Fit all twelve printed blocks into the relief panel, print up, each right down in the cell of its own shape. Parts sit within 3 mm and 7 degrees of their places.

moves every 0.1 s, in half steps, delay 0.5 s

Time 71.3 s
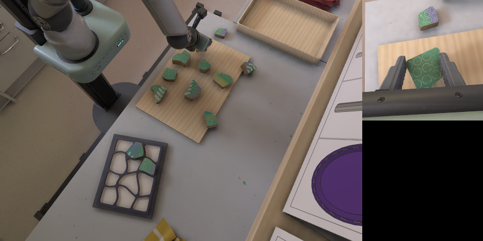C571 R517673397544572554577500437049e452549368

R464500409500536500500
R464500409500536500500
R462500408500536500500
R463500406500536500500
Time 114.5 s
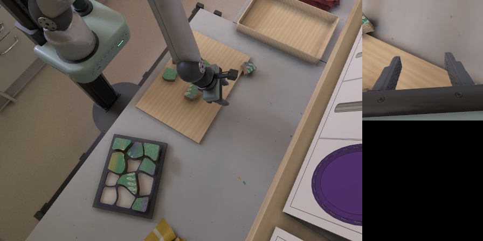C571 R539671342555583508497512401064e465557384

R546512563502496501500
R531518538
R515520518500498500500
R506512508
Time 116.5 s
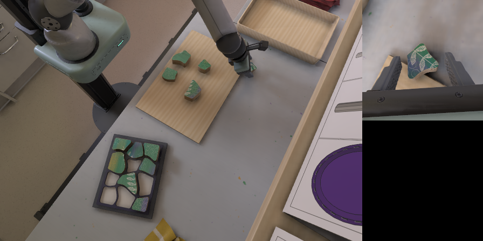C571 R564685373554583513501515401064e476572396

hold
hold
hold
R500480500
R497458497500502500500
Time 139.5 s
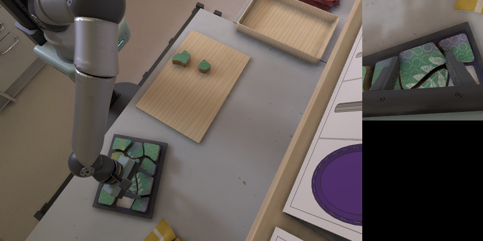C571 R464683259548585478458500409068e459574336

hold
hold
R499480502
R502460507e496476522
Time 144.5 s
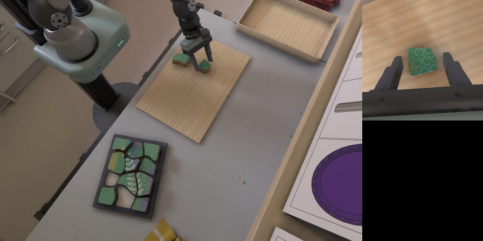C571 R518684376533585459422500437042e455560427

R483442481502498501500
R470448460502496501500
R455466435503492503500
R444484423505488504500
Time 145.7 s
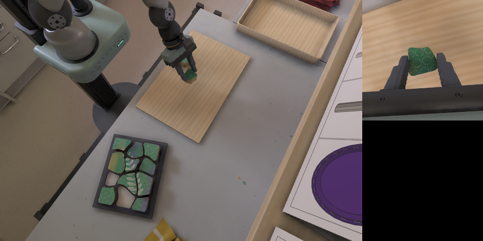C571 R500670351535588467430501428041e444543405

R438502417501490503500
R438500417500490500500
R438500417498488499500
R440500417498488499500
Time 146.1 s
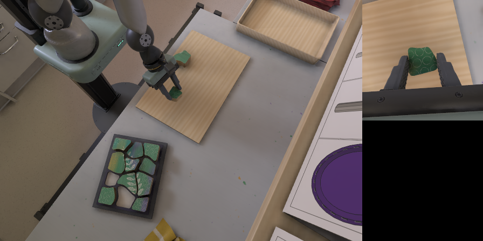C571 R486670333536589471437501422041e445542393

R440500417499490497500e518524430
R438500417499490497500e516526425
R438500417499488497500e509528420
R438500417497490497500e501530418
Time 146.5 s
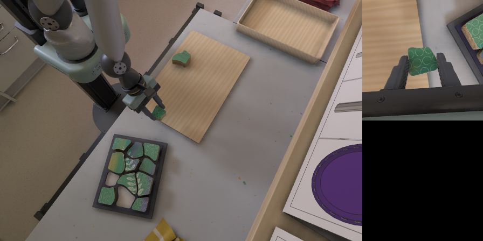C571 R472670315538589475443501418041e449544380

R437500419497490497500e496530416
R439498419498488495500e490532414
R440500417498490495500e484536414
R442504424498490495500e479536421
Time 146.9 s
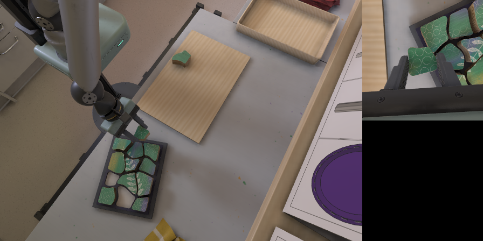C571 R458670296541588477451500413041e452550363

R450508436498492495500e478536429
R464514451497494497500
R480520472
R491518488
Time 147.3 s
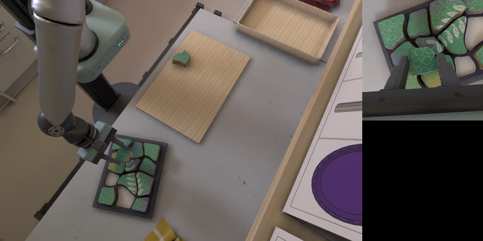C571 R444670278546587480459500409041e449557344

R497508497500500500500
R500502500
hold
hold
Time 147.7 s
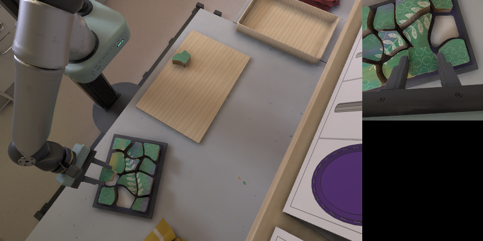C571 R434673265549585481464500407041e446564331

R502522501
R502542501
R501540498
R500524500500500500500
R499514502
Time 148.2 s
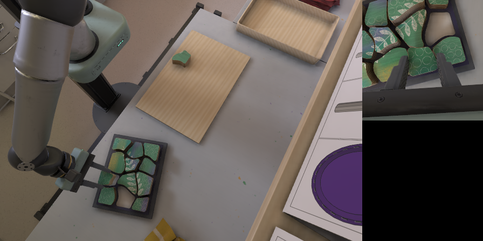C571 R434675265549585481464500407041e446565330

R500510500
R500506500
hold
hold
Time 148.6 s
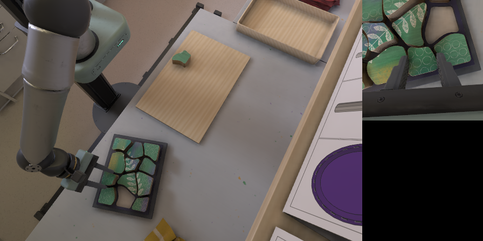C571 R434682265549585481464500407041e446570326

R500506500500500500538
hold
hold
hold
hold
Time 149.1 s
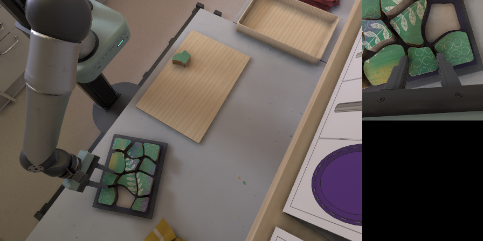C571 R434683265550585481464500407041e446570326

hold
R501480503e504490512
R504458508500496500500
R515450531500488500500
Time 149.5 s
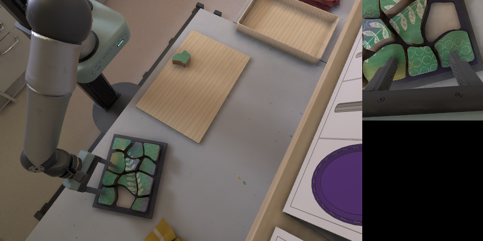C571 R434684265550585481464500407079e446571326

R527456556501482498500
R542468580499474496500
R549482596499466496500e506464551
R551494603499464496500e509472548
R551500603500466494500e506476544
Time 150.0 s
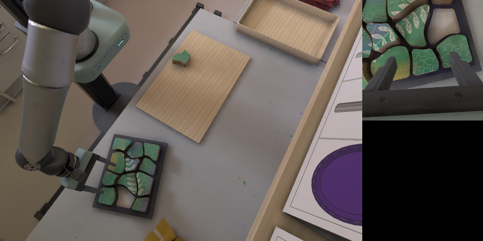C571 R435677268550585483468500405079e446565331

R551500603500466494500e504478544
R551500603502464494500e504478544
R550498605502464494500e504480542
R550500605502464494500e506482544
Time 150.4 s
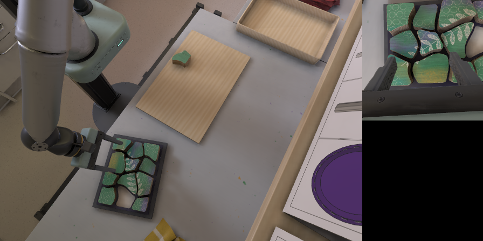C571 R446672288555583495491500400079e447557342

R551500603502464494500e504484544
R549500602504466495500e504486544
R549498602504466495500e506486544
R551498603502464494500e506488544
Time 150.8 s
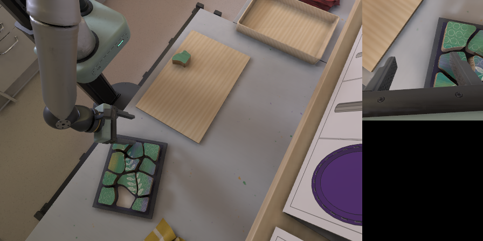C571 R457672311559580510518500402079e448552352

R549500602502464494500e506492544
R547500601503466497500e506494542
R549498602503466497500e508496543
R550498600504464495500e511500542
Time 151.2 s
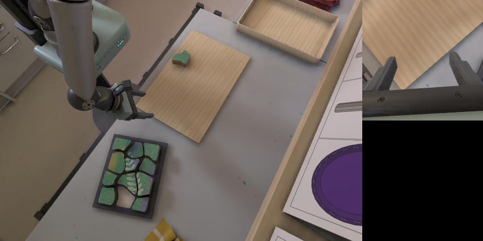C571 R468672333557578527543500410079e449548362

R550500600506464496500e511504540
R547500597505466498500e511504540
R540504586503472497500e515508535
R534510571503476497500
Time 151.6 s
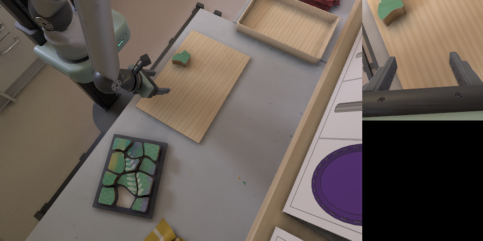C571 R479671356550576543566500425079e450546372

R522516546503484499500
R513520524503492499500
R506514508
hold
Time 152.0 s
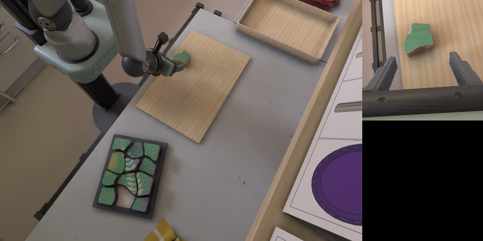C571 R490672377539573556583500444079e453548381

hold
R504512508
R506524513
R506532508
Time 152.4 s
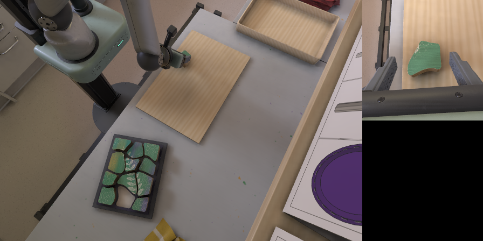C571 R493675384534572560587500451079e458551383

R502532501
R500524500
R500516500
R500508500
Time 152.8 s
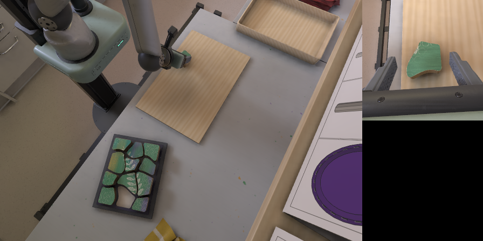C571 R494678386535572561587500450079e460553383

hold
hold
hold
R500500500500498500469
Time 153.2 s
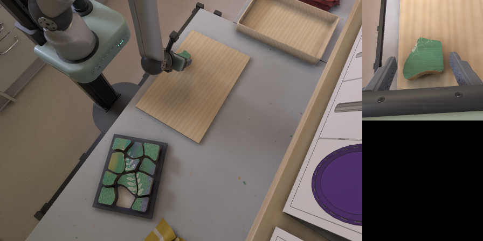C571 R494683386535572561587500450079e464557382

hold
hold
hold
R500496500
R499478497500502500500
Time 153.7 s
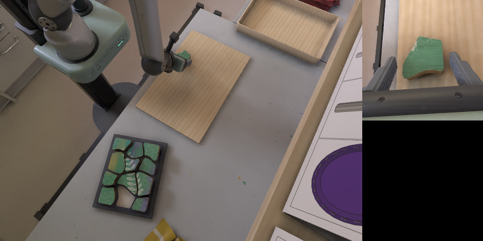C571 R494684386534572561587500451073e465558382

R496460492
R489450471500508500500e460462499
R481450445500514500500
R473460421500520500500
R468476404500524500500
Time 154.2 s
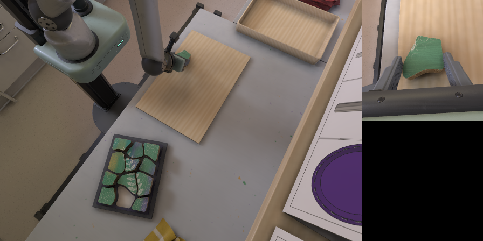C571 R494683386534572561587500451061e463556382

R464488396500526500500
R464496396500526500500e498508453
R462500396500526500500e504514453
R464500396500528500500e501514449
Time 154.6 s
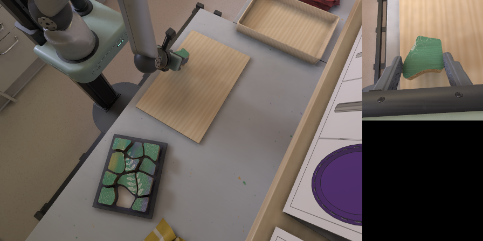C571 R491672377539572558583500444061e454548379

R465500394500528500500e500516447
R463502394500526500500e498518444
R463500394500528500500e496520444
R463500394500528500500e496520446
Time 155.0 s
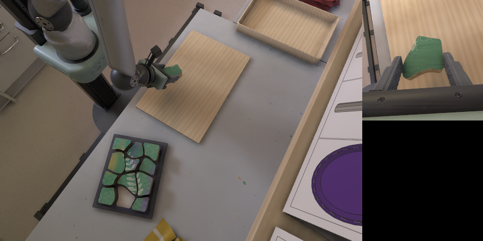C571 R483670354550572549570500429061e452549368

R463500394500528500500e493522447
R463500394500528500500e491522446
R462500396498528499500e489522447
R462500396498526499500e488524449
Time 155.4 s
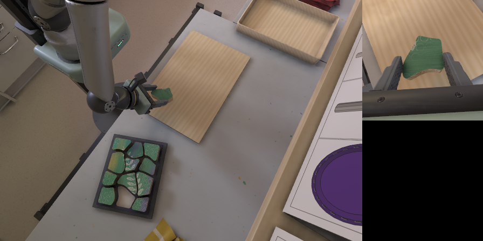C571 R475670331559572537554500416061e452553356

R463500394500526500500e486526449
R464500392500528500500e486526450
R461500393500528500500e485528452
R461500393498528499500e482528454
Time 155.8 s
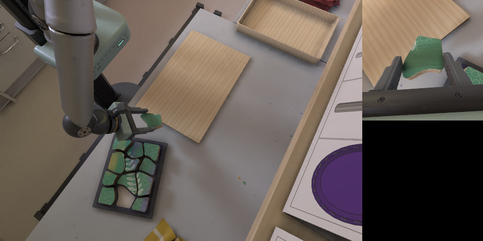C571 R466670307566571524534500406061e450558344

R463500394498528499500e480528455
R464500396500528500500e479528457
R467504408500524500500e482528462
R471508424498520499500e486528468
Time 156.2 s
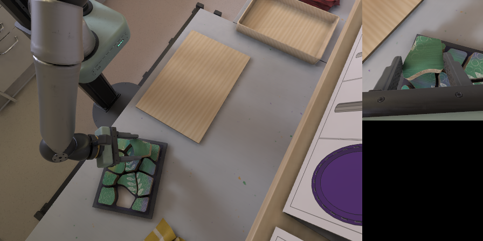C571 R458670283569572510515500401061e447565332

R483516452498514499500
R492520474500508500500
R497514490
hold
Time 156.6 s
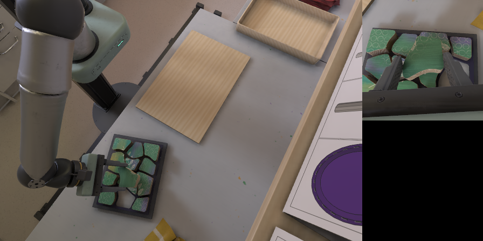C571 R449670260570572496494500400061e442571322

R502500501
hold
hold
hold
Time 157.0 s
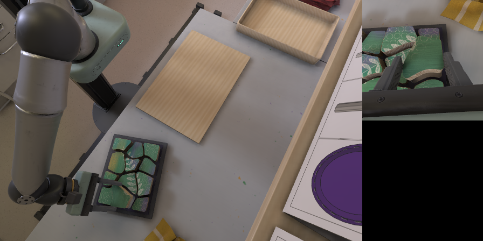C571 R446674251569571490485500401061e441576318

R498520499497504501500
R498540499497506501500
R500538500
R500524500
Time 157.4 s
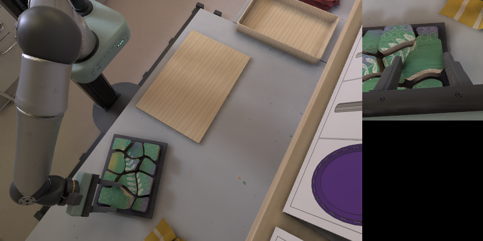C571 R446674251569571490485500401061e441576318

R498514499
R498512499
R500508500
hold
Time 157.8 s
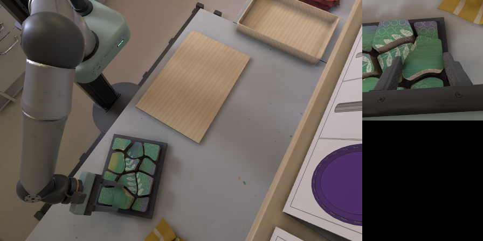C571 R446680251569572487483499402061e441579316

hold
R502504501502500501514
hold
hold
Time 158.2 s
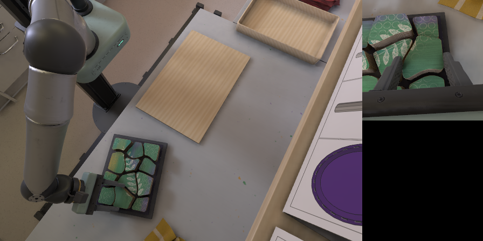C571 R445682251569571487483499402061e441580315

hold
hold
hold
R500482500
R498460499
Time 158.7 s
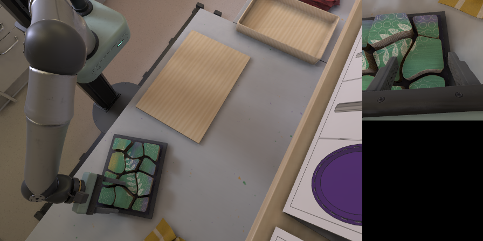C571 R445683251569572487483499402075e441580315

R491442501e499466521
R480432503e494460523
R468424506e483454524
R455420508e475452523
R457428508e476458521
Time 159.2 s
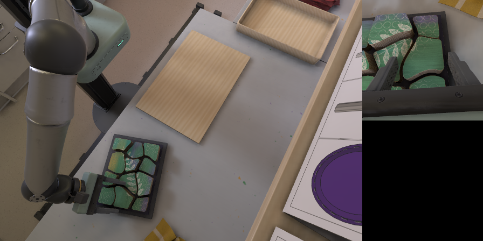C571 R445680251569572488483499402075e441577317

R464442506
R475458504
R482472502
R491486501
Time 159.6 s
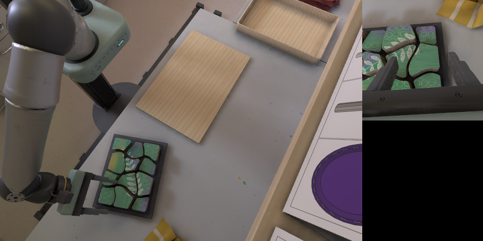C571 R440664252568572487482499402075e437568322

hold
hold
hold
hold
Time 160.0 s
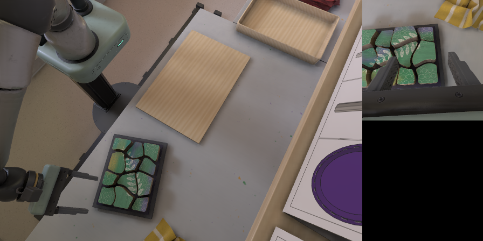C571 R433653253568572487482499402075e434562325

hold
hold
hold
hold
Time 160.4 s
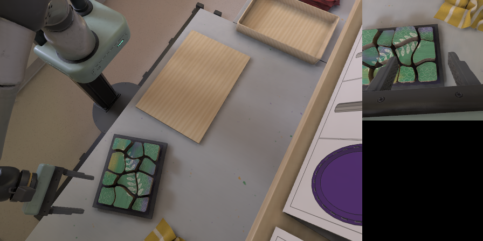C571 R432651253568572488483499402075e433562325

hold
hold
hold
hold
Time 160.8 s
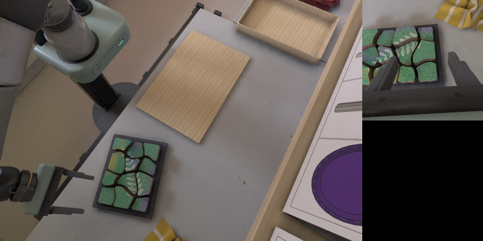C571 R432652253569572488483499402075e433562325

hold
hold
hold
hold
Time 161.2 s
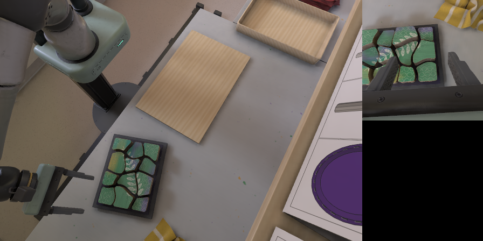C571 R432652253569572488483499402075e433562325

done
